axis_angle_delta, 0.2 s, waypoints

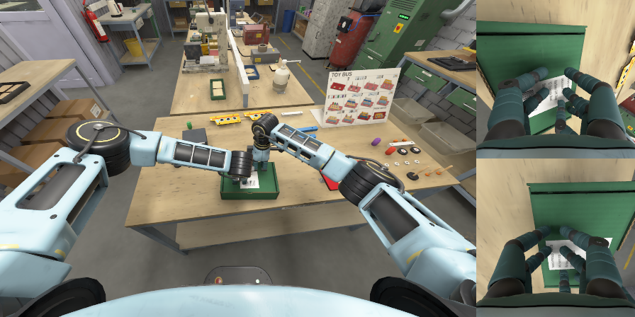R 525 -87 938, 1 0 -100, -100 1 -1, 12, tips 19 -14 131, 19 14 131, -19 14 131, -19 -14 131. L 491 -7 944, 47 0 -88, 88 -1 47, 23, tips 19 20 131, 19 -19 131, -19 -18 131, -19 19 131. Base. Head 0 52. Camera 127 -1 1494, 62 0 -79, 0 -100 0

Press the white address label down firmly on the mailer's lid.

right position: 0.0 0.0 -0.6; rotation: -0.29 0.96 -0.04 0.6; gripper: 1.3; thumb: 0.0 0.0 0.1; index: 0.0 0.0 0.0; middle: 0.0 0.0 0.1; ring: 0.0 -1.0 0.3
left position: -2.8 0.0 -0.1; rotation: -0.02 1.00 -0.04 0.5; gripper: 2.3; index: 0.0 -0.1 0.0; middle: 0.0 -0.3 0.1; ring: 0.0 0.0 0.0
base: 0.0 0.0 0.0
head: -0.1 0.0
